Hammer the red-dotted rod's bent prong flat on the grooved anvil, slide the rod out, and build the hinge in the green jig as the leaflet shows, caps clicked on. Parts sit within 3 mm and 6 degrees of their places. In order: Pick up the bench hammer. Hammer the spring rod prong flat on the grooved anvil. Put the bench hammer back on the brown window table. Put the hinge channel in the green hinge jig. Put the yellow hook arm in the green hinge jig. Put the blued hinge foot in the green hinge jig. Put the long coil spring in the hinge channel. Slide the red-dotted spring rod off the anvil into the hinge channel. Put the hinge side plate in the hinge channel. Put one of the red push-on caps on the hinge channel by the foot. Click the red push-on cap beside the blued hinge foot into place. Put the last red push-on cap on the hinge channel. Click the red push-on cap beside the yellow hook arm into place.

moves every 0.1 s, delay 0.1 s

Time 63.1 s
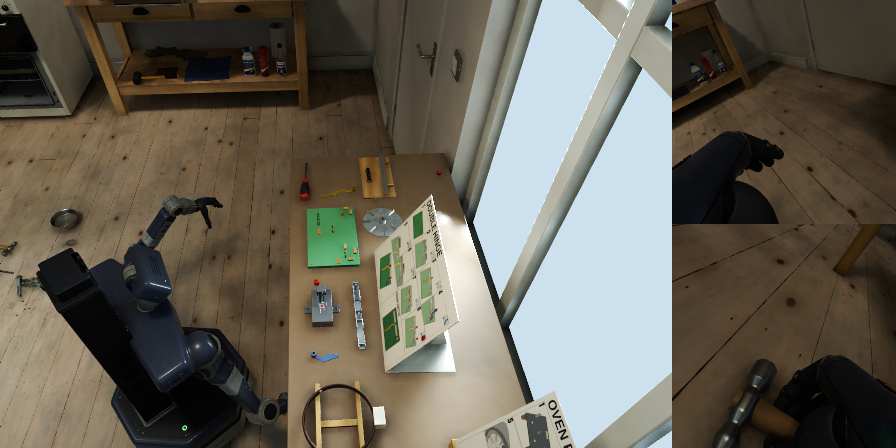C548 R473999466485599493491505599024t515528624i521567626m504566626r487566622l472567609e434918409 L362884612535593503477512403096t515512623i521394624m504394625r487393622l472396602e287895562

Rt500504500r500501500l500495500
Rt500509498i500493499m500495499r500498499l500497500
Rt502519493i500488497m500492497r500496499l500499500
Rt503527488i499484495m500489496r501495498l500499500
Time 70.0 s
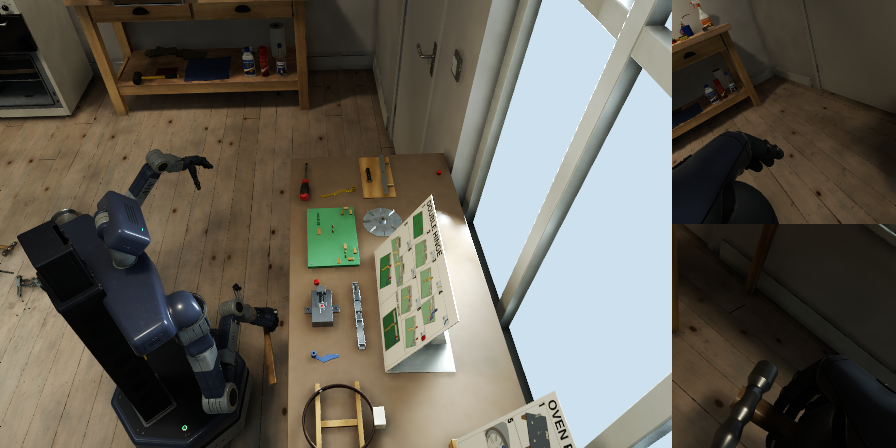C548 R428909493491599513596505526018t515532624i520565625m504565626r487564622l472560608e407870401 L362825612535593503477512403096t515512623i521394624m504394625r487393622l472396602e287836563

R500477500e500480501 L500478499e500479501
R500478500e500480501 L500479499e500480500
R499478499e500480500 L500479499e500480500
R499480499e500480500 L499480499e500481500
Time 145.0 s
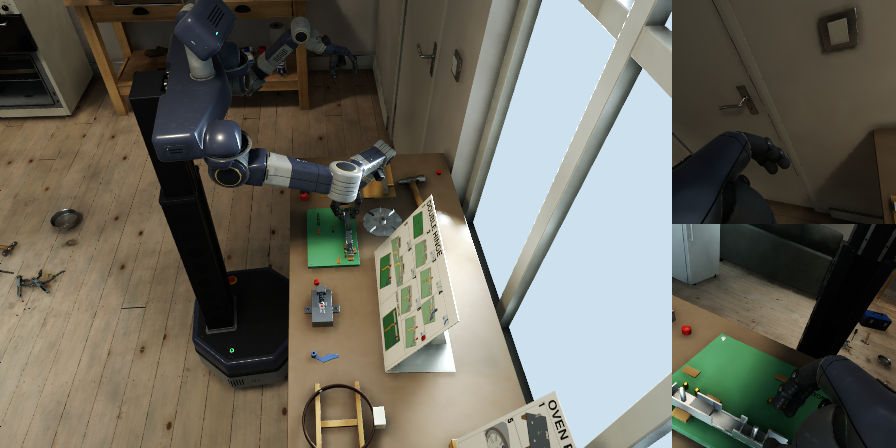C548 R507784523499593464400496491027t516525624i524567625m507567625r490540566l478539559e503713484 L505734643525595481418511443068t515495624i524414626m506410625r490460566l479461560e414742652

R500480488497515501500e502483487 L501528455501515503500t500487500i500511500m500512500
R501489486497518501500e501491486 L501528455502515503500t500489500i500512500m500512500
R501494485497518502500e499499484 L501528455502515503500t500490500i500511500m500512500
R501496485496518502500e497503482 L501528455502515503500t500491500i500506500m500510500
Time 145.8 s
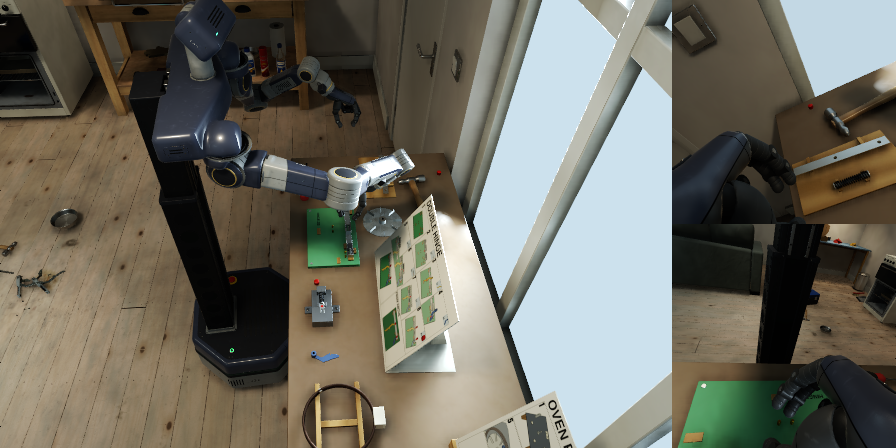C548 R508776512477589461408494540027t516525624i524567625m507567625r490540566l478539559e502708470 L507758607509598480401505484030t515477624i524432626m506432625r490460566l479461560e418753643

R501495485496518501500e494499480 L501528456503515502500t500498499i500501499m500501499r500499500l500499500
R500496485497518501500e494500480 L501528456503515502500t499500500i500498500m500499500
R500495485497518502500 L501529456503514501500t499503501r500500501
R501495485497517502500 L500529457503513501500
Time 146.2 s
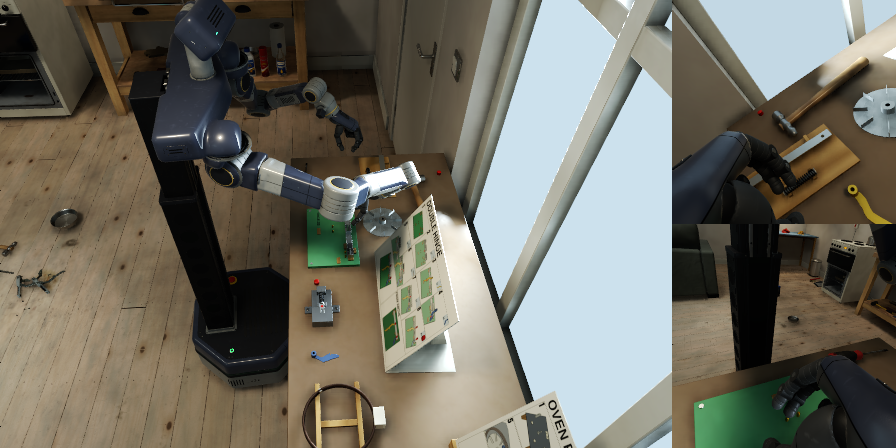C548 R508774505463586465425495566027t516525624i524567625m507567625r490540566l478539559e498708458 L508773585500599483400502510027t515474624i524432625m506432625r490459566l478460560e424757637

R501496485497517502500 L500528462503513501500
R500495485498518502500 L500527475502509501500e508505494
R500495485498518502500 L499524488500504500500e499506496
R500495485498518503500 L498513496
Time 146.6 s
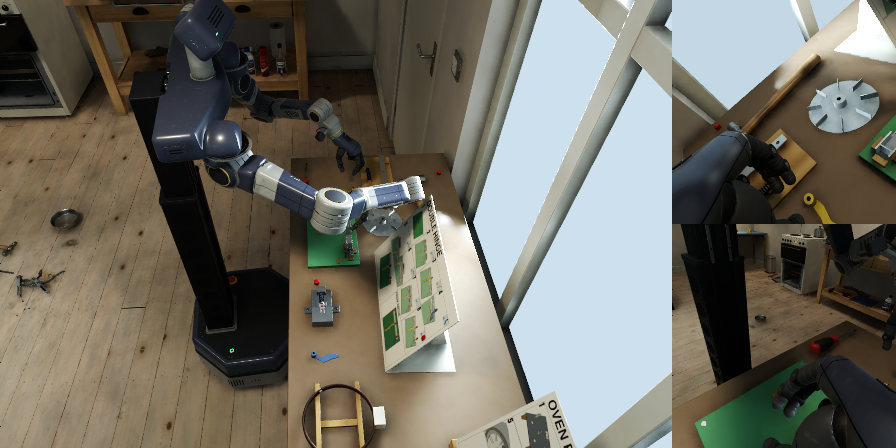C548 R508772499453584472443496582027t516525624i524567625m507567625r490540566l478539559e495708450 L509784573496599487403499523027t515474624i524432625m506432625r490459566l478460560e428758634

R500495486499518504500
R500495485499518504500
R500495484499518503500
R500495485499518503500
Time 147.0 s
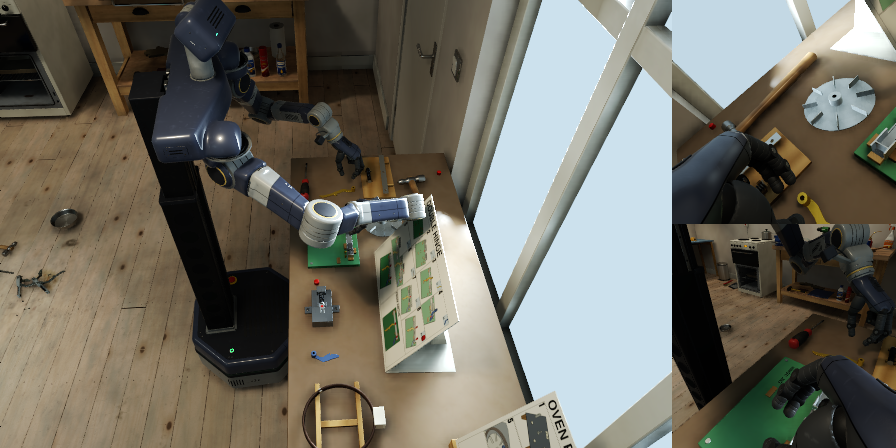C548 R509770493442580485468495595027t516525624i524567625m507567625r490540566l478539559e489709441 L508786573497599486403500523027t515474624i524432625m506432625r490459566l478460560e426760633

R500495485499518504500e485498483 L499500500
R500495485499518504500
R500495484499518503500
R499496485499518503500
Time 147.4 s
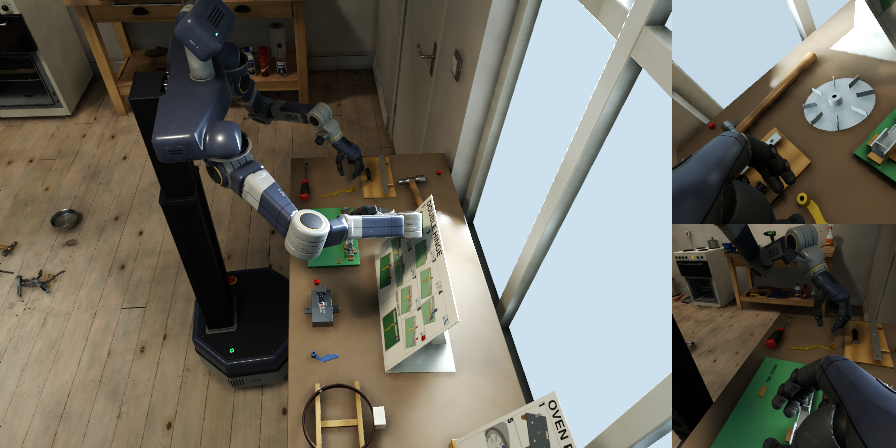C548 R509768486436576503500496600027t516525624i524567625m507567625r490540566l478539559e478709429 L508786573497599486403500523027t515474624i524432625m506432625r490459566l478460560e426759633

R499495485500517503500
R500495485500517503500
R499495485500518504500e475507485
R499495485500518504500
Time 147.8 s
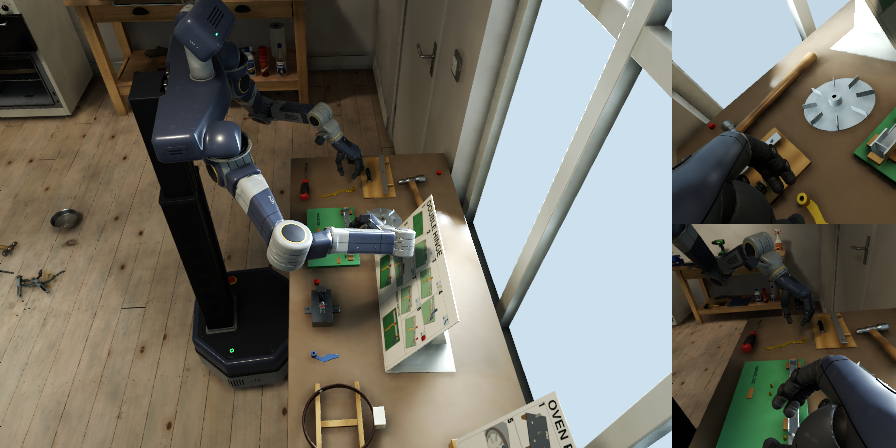C548 R509766481435573518523497597027t516525624i524567625m507567625r490540566l478539559e471709424 L508786573497599486403500523027t515474624i524432625m506432625r490459566l478460560e426759633

R499495484501518503500
R498495485502518503500
R498495485502518503500e473510490
R498495485502518503500e470516492
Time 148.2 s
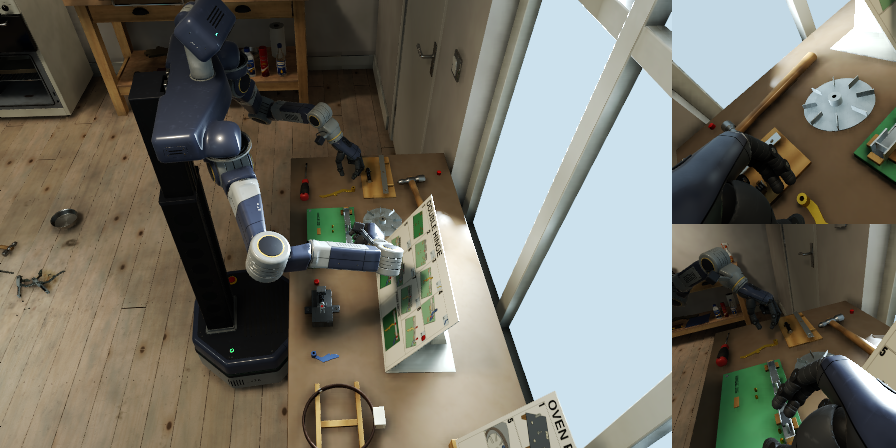C548 R510764474439569540552497585027t516525624i524567625m507567625r490540566l478539559e456713416 L508786573497599486403500523027t515474624i524432625m506432625r490459566l478460560e426759633

R498495485502518502500e470514493
R498495485503518502500
R498495485503518503500
R498495485502517503500
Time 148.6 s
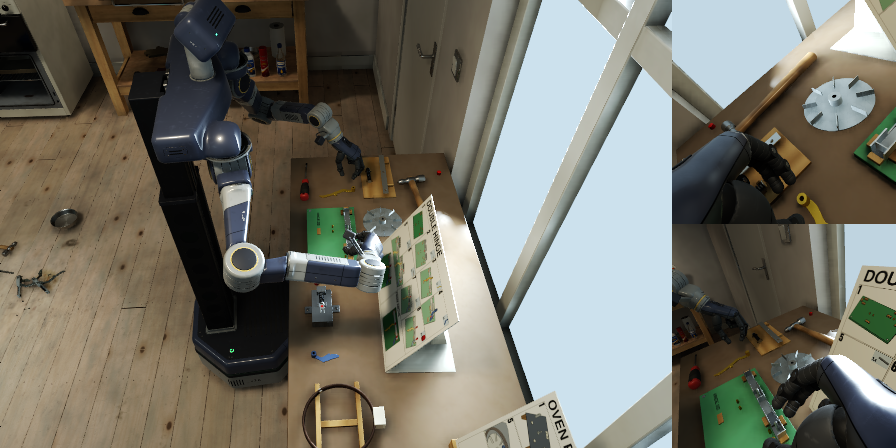C548 R510762468449565556572497570027t516525624i524567625m507567625r490540566l478539559e445717414 L508786573497599486403500523027t515474624i524432625m506432625r490459566l478460560e426760633

R498495486502517502500
R498495486503518502500e471500498
R497495486503518503500e471499499
R497495486502517503500e473499500
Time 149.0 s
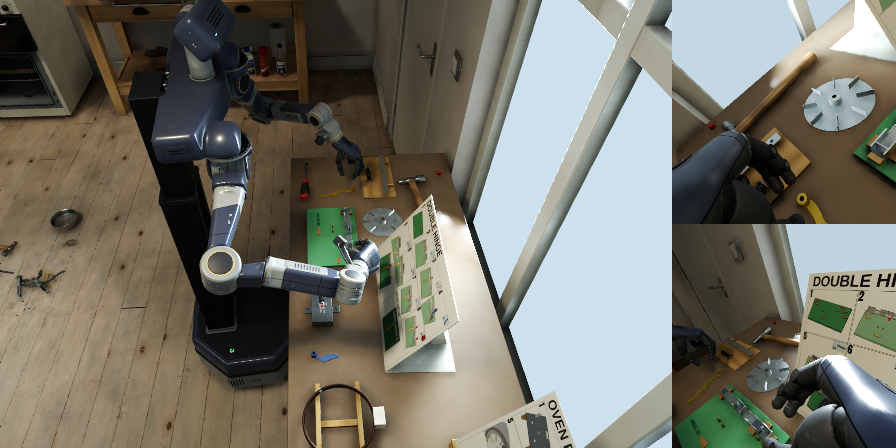C548 R510760462463561570588498548027t516525624i524567625m507567625r490540566l478539559e432718412 L508786573497599486403500523027t515474624i524432625m506432625r490459566l478460560e426759633

R497496487502516502500e475499501
R498496490502513502500
R498497493501510501500
hold
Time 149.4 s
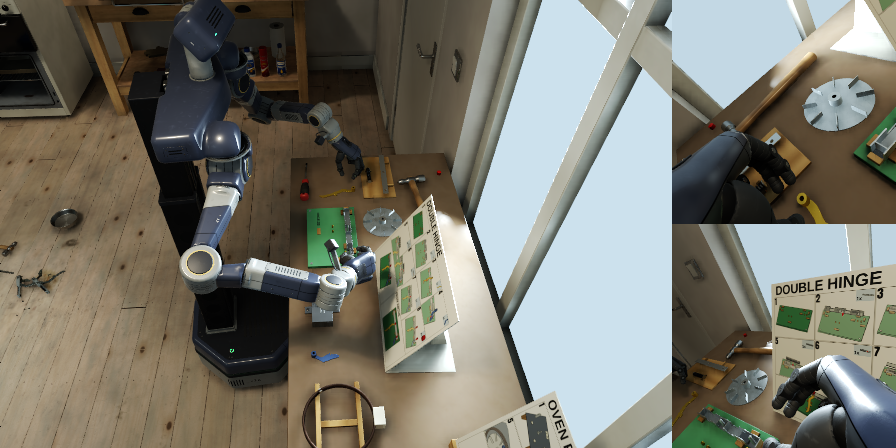C548 R510758457478558579596500527027t516525624i524567625m507567625r490540566l478539559e422718412 L508786573497599486403500523027t515474624i524432625m506432625r490459566l478460560e426759633

R499499500500502500500
hold
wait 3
R498499502
R498499503 L498499502
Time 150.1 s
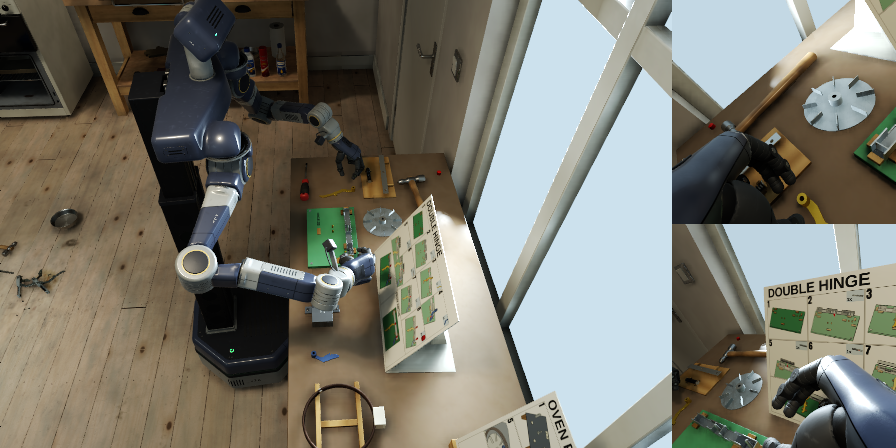C548 R510758456481558579597500524027t516525624i524567625m507567625r490540566l478539559e419718412 L508786573497599486403500523027t515474624i524432625m506432625r490459566l478460560e426759633

hold
hold
hold
L504506499500499500500
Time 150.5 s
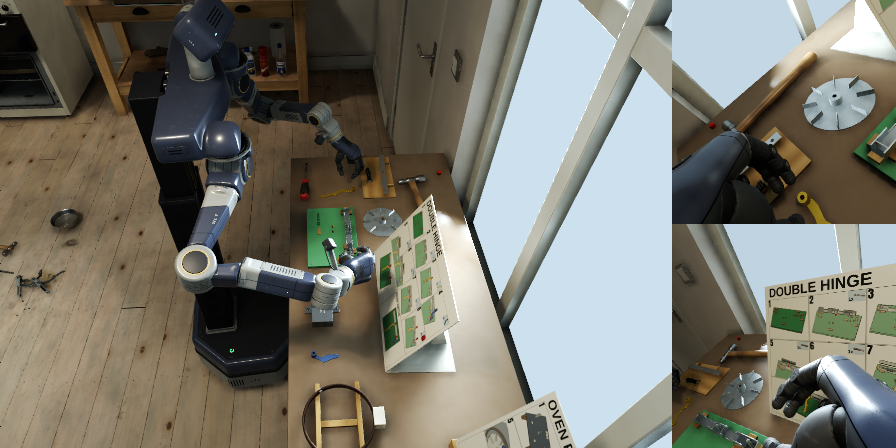C548 R510758457481558579597500524027t516525624i524567625m507567625r490540566l478539559e419718413 L508786573497599486403500523027t515474624i524432625m506432625r490459566l478460560e426759633

L508514498501497500500
L509519498500496500500
L507520498500497500500
L504519499
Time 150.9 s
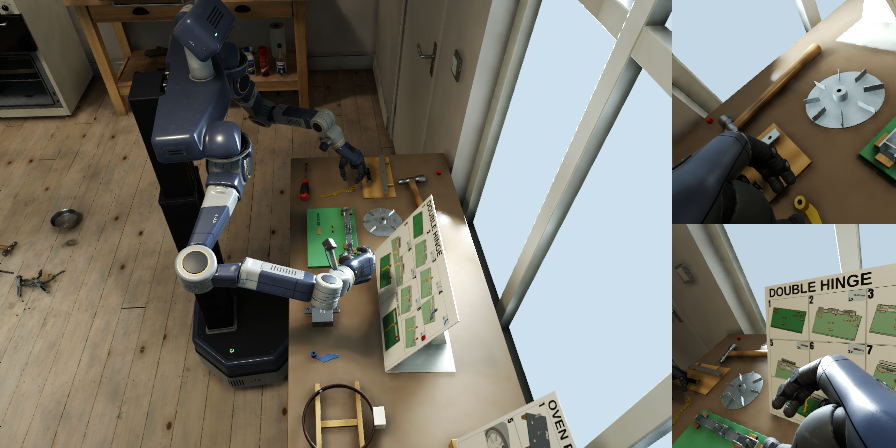C548 R510758457481558579597500524027t516525624i524567625m507567625r490540566l478539559e419718413 L512793572497599487402499519027t515474624i524432625m506432625r490459566l478460560e427762630

L501518500500499499500
L500516502
L499514501
L499508501
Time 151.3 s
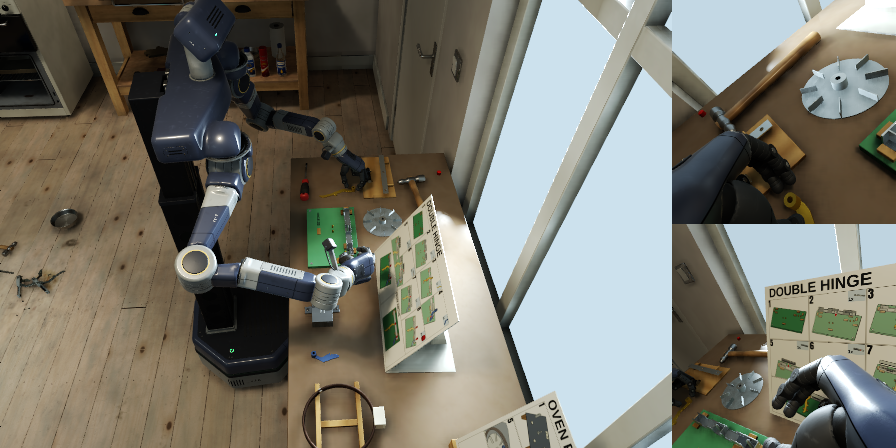C548 R510758457481558579597500524027t516525624i524567625m507567625r490540566l478539559e419718413 L513800572498599487402500518027t515474624i524432625m506432625r490459566l478460560e425763628

hold
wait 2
Lt500494500i500505500m500504500
hold
Li500505500m500504500
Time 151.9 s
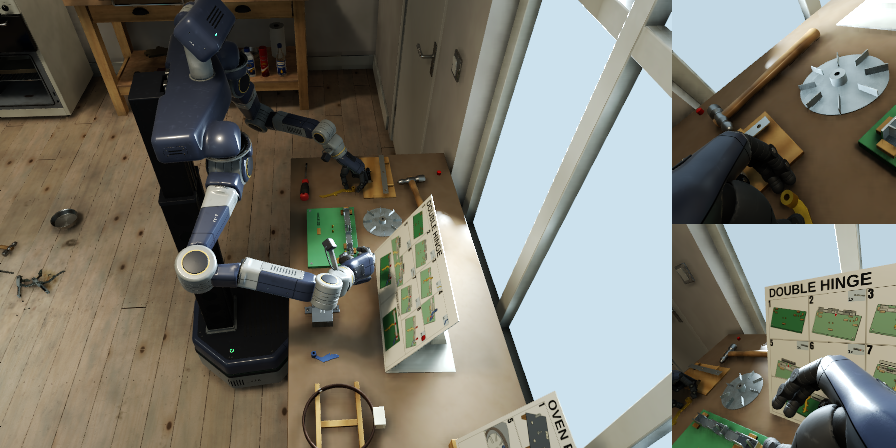C548 R510758457481558579597500524027t516525624i524567625m507567625r490540566l478539559e419718413 L513801572498599487402500518026t515473624i524433625m506433625r490459566l478460560e424764628

Lt500496500i500505500m500504500
Lt500496500i500505500m500504500
Lt500496500i500505500m500504500
Lt500496500i500505500m500504500
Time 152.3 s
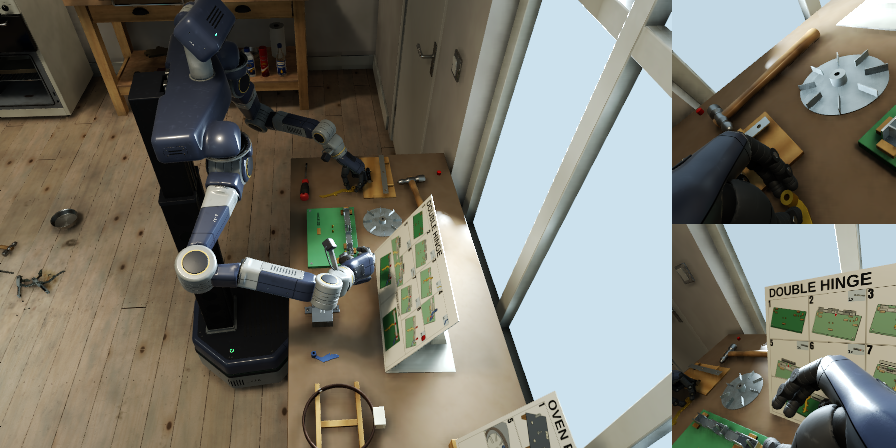C548 R510758457481558579597500524027t516525624i524567625m507567625r490540566l478539559e419718413 L513801572498599487402500518013t515467624i524440625m506438625r490459566l478460560e424764628

Lt500496500i500505500m500505500
Lt500499500i500501500m501500500
Lt501493498i499503499m500502499r500500499l501500499
Lt501487495i498506497m500505497r500500497l501500497
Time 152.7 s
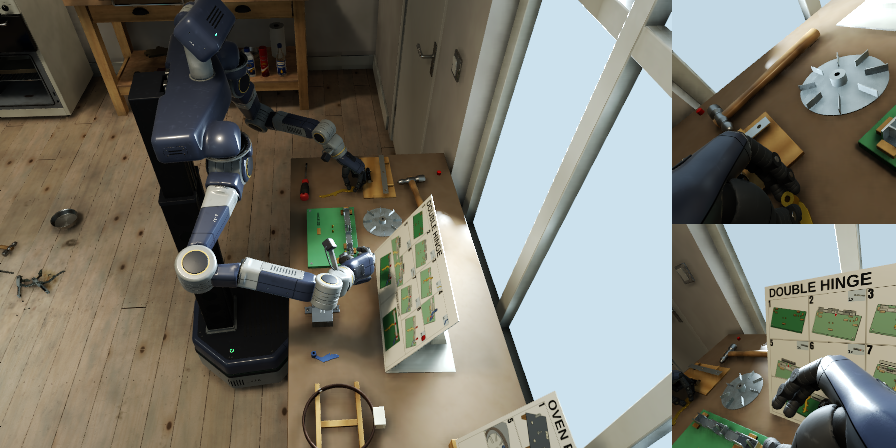C548 R510758457481558579597500524027t516525624i524567625m507567625r490540566l478539559e419718413 L513801572498599487402500518008t515465625i524443626m506441626r490459566l478460560e424764628

Lt502483493i498508496m499508496
Lr500500497
Li498509497m500508497r500500497l500500498
Lt502485495l500500498
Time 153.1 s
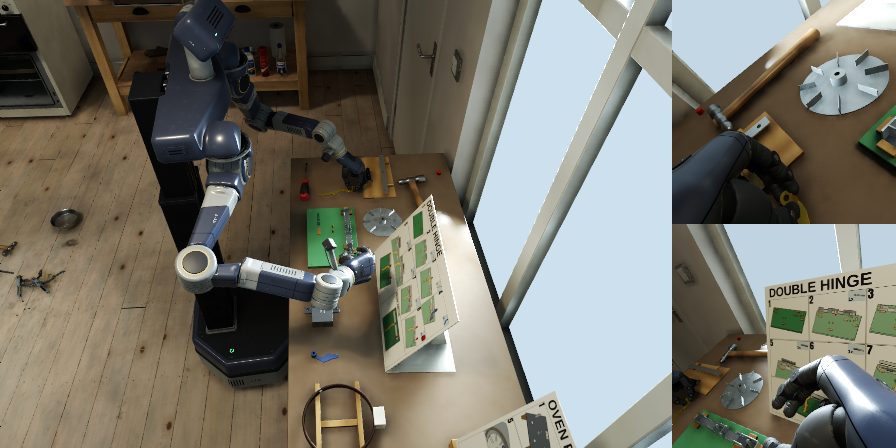C548 R510758457481558579597500524027t516525624i524567625m507567625r490540566l478539559e419718413 L513801572498599487402500518005t515463624i524443625m506441625r490460563l479460557e424764628

Lr500500497l500500498
Lr500500497l501499498
L499495501
L499487501t502484494i499508497m499508496r500499497l500499498e507495506
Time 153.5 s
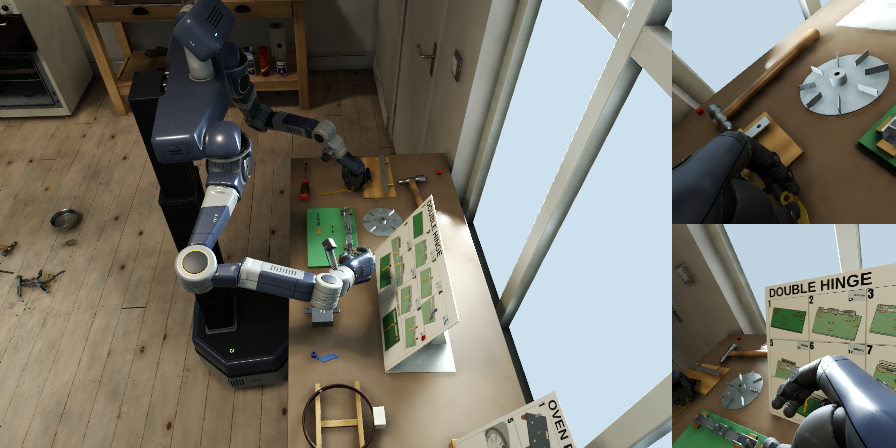C548 R510758457481558579597500524027t516525624i524567625m507567625r490540566l478539559e419718413 L513801572498599487402500518005t515463624i523444625m507442625r490460560l479460554e424764628

L499477501
L499469501
L498465496500501500500r499499499l500499498
L498464489500502500500
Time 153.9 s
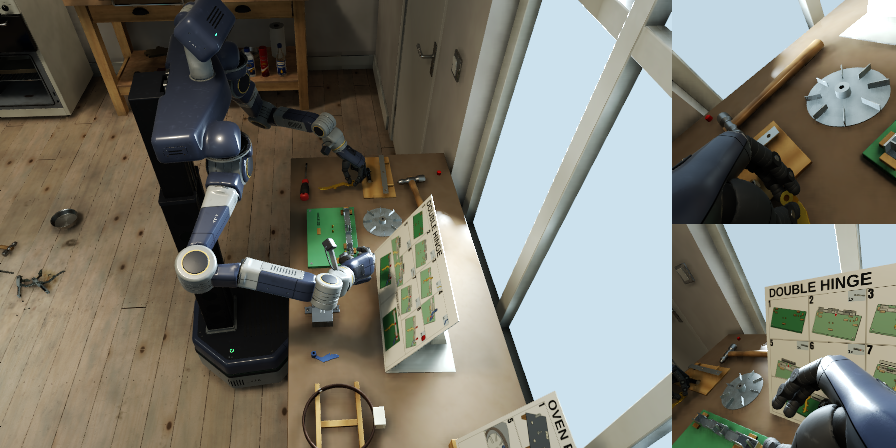C548 R510758457481558579597500524027t516525624i524567625m507567625r490540566l478539559e419718413 L513792572498599487402500518005t515463624i524444625m506442625r490459557l479459552e427761630

L497471477500504500500
L495484462500505499500r500498499e529493493
L494495454500506499500e529495487
L493499452501507499500e528497482
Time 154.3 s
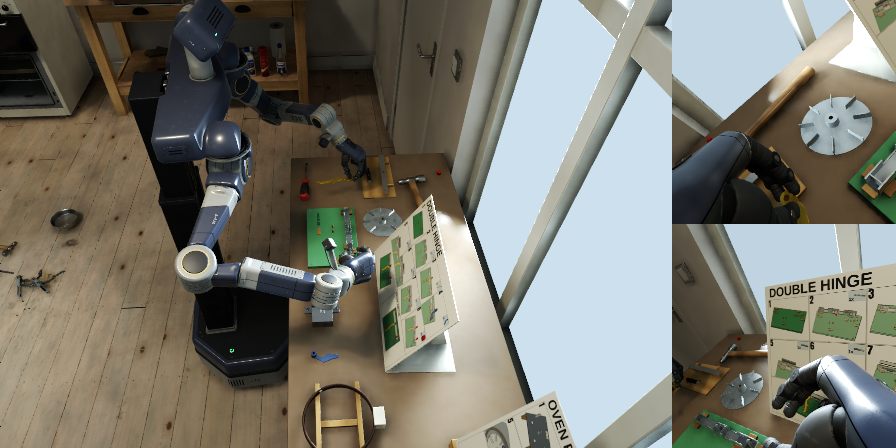C548 R510758457481558579597500524027t516525624i524567625m507567625r490540566l478539559e419718413 L512780559498599487403501524005t515463624i524444625m506442625r490457556l478458551e442757628

L493499451500507499500e528497479
L493499451500507498500e527496477
L494499452500507498500e526495475
L494500452499508499500e525494474
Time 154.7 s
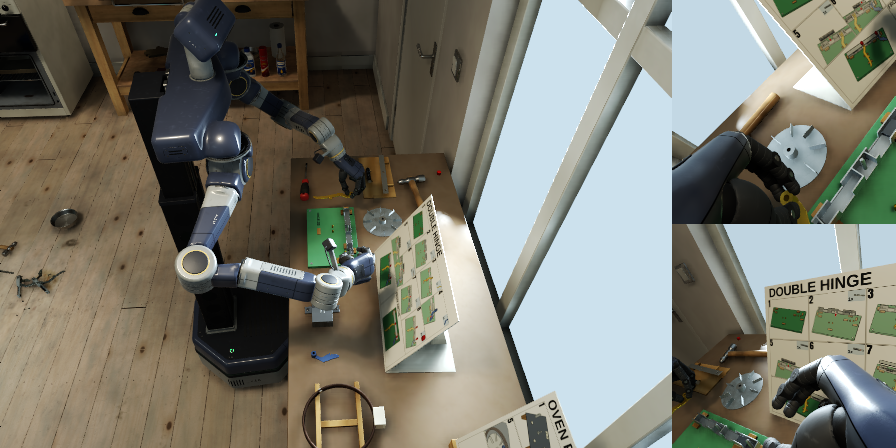C548 R510758457481558579597500524027t516525624i524567625m507567625r490540566l478539559e419718413 L510780540498599488406502533005t515463624i524444625m506442625r490457556l478458550e451756621

L494505458499507499500e519496476
L495513468500505499500e510500480
L496518479500503499500e502503487
L497519490e496506494
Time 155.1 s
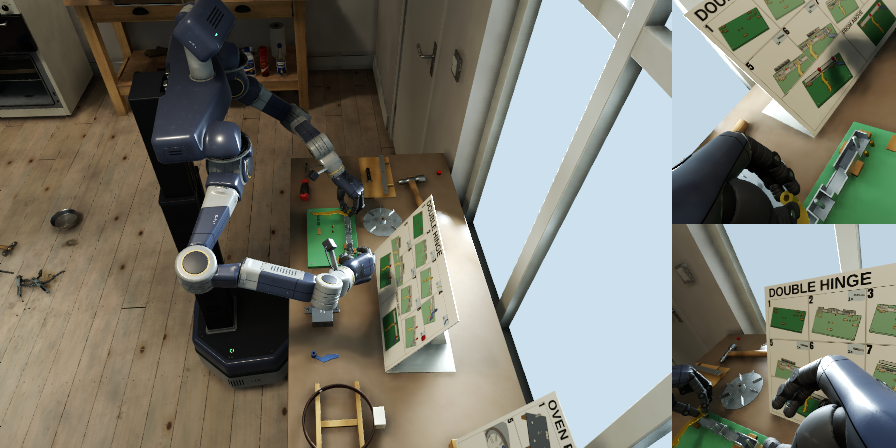C548 R510758457481558579597500524027t516525624i524567625m507567625r490540566l478539559e419718413 L508783521498599489410503543005t515463624i524444625m506442625r490457556l478458550e460754610

L498515498e495505499
hold
hold
hold
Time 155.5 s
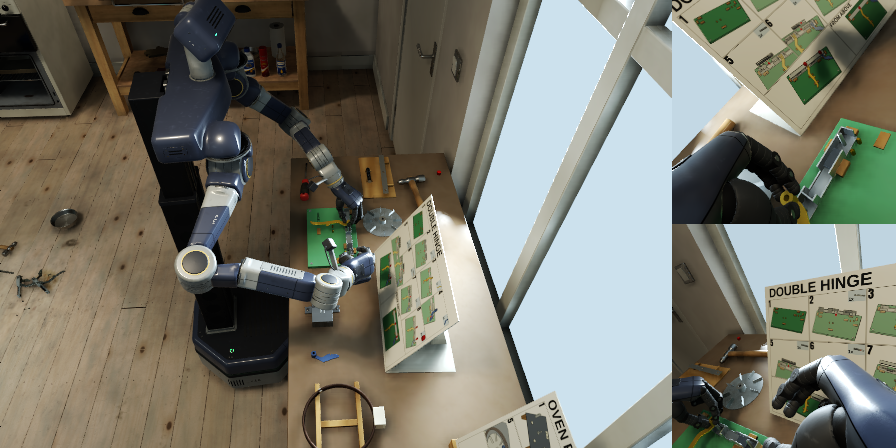C548 R510758457481558579597500524027t516525624i524567625m507567625r490540566l478539559e419718413 L508790518498599489410503544005t515463624i524444625m506442625r490457556l478458550e459756609

L499500501499499499500
L499500501498499499500
L498500501498498500500
L498500501499498500500
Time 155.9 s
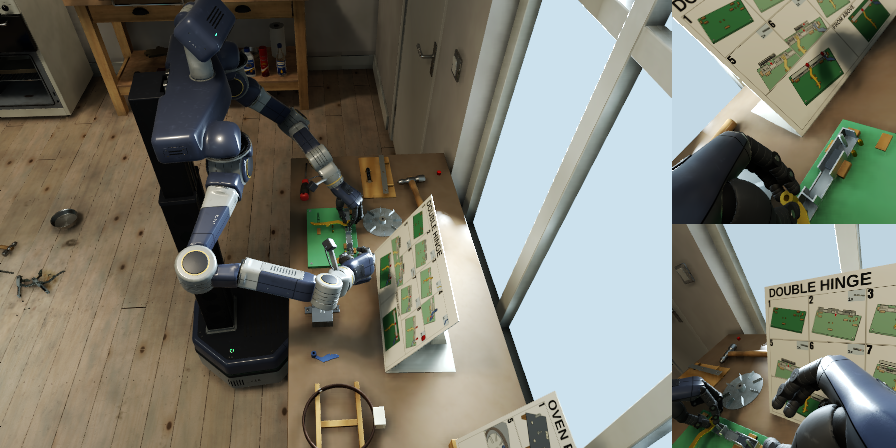C548 R510758457481558579597500524027t516525624i524567625m507567625r490540566l478539559e419718413 L508790518499599487410505542005t515463624i524444625m506442625r490457556l478458550e458757609

L499500501499498499500
L499500501499498499500
L499501501499498500500t503485495i498508497
L498502501499498500500
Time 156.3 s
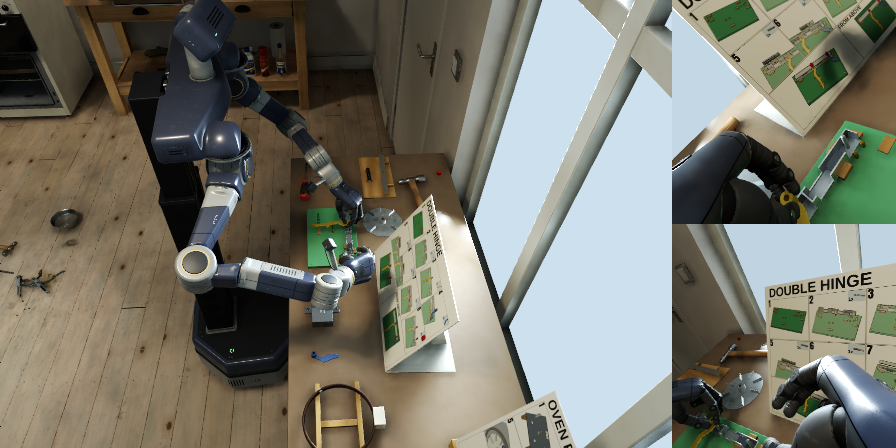C548 R510758457481558579597500524027t516525624i524567625m507567625r490540566l478539559e419718413 L508790518501599485408506539005t515463624i524444625m506442625r490457556l478458550e456758609

L498504501
L499505501
hold
hold
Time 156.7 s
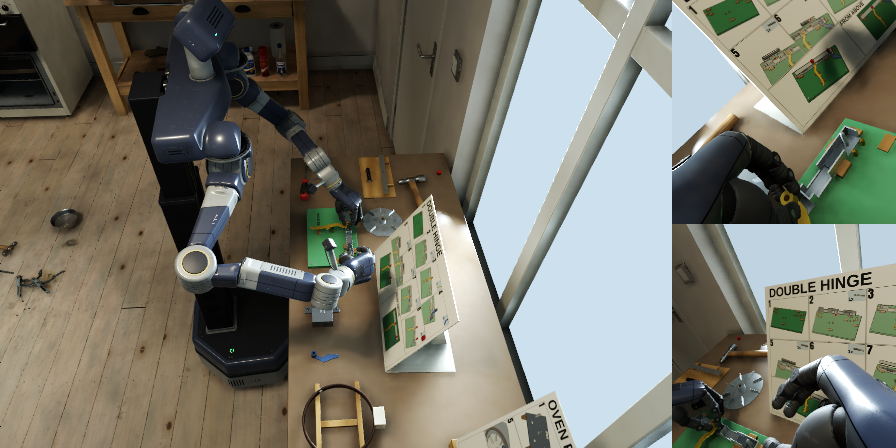C548 R510758457481558579597500524027t516525624i524567625m507567625r490540566l478539559e419718413 L508792518501599485408506538005t515463624i524444625m506442625r490457556l478458550e455759609

hold
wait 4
L499502501
L499505501
L499506501
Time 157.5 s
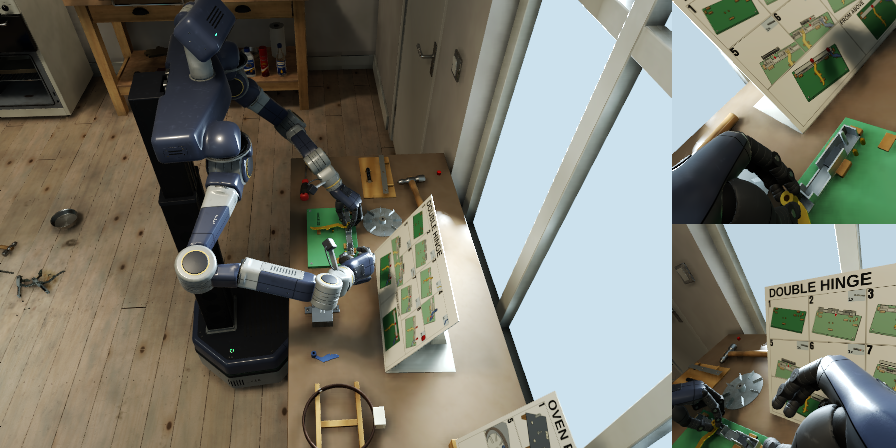C548 R510758457481558579597500524027t516525624i524567625m507567625r490540566l478539559e419718413 L508793518501599485408507538005t515463624i524444625m506442625r490457556l478458550e455759609

L499505501
L499503501
hold
hold
Lt501492497i499504498m500504498
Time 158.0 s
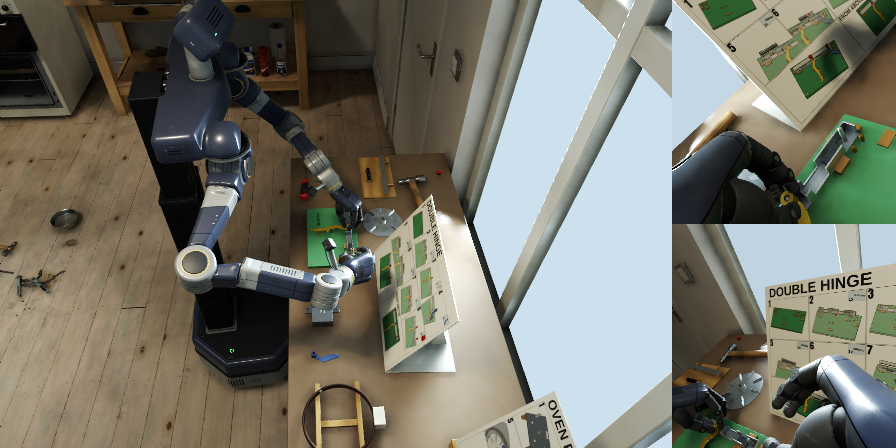C548 R510758457481558579597500524027t516525624i524567625m507567625r490540566l478539559e419718413 L508795518501599485408507538005t515463624i524444625m506442625r490457556l478458550e454760609

L499501501499500500500t500499500i500501500m500501500
Lt500501500i500498500m500498500
L499501500500500500500t500502500i500497500m500497500
Lt500503500i500496500m500495501
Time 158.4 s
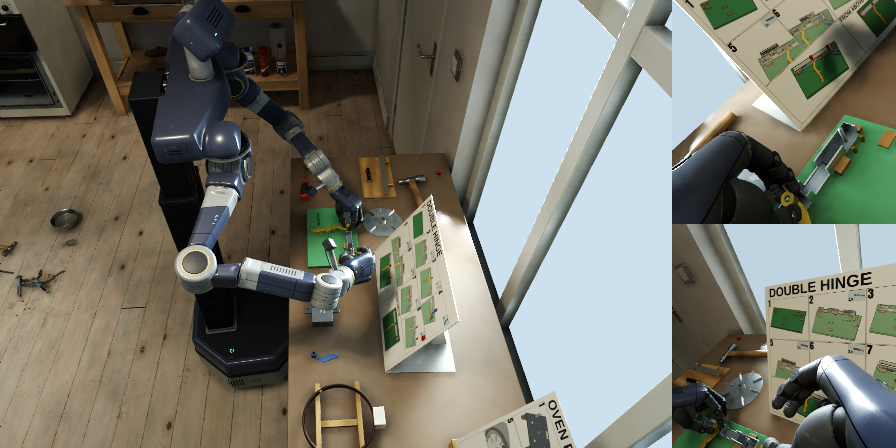C548 R510758457481558579597500524027t516525624i524567625m507567625r490540566l478539559e419718413 L508795518501599484408507538007t515465624i524443625m506442624r490457556l478458550e453760609

Lt500506500i500492500m500492501r500501502l500501501
L499500501t500507500m500492501r500504504l501502505
Lt500507500m500497500r500501505l500501504
Lm500501500r500501503l501502504
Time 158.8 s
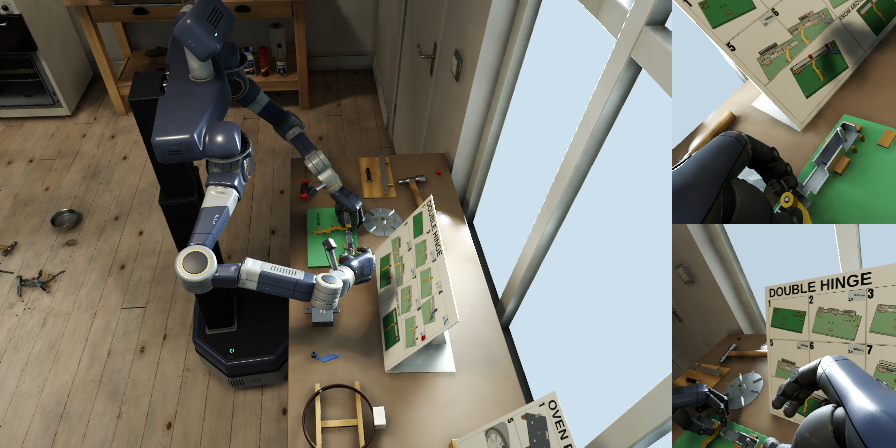C548 R510758457481558579597500524027t516525624i524567625m507567625r490540566l478539559e419718413 L508795518501599484408507538019t515470624i524436625m506434625r490458558l478459552e453760609

Lt499503500r500499504l500501504
Ll501501504
Lt499500500i499500500r500499503l500500503
Lt500498500r500500502
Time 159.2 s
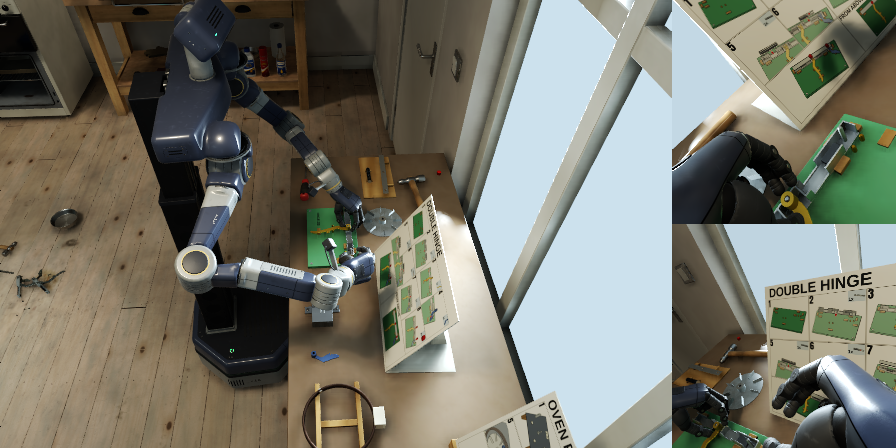C548 R510758457481558579597500524027t516525624i524567625m507567625r490540566l478539559e419718413 L508795518501599484408507538024t515474624i524435625m506435625r490459563l479461558e453760609

Ll500500501
Lr500501501
L498499501r500501501
L495492500500498500500
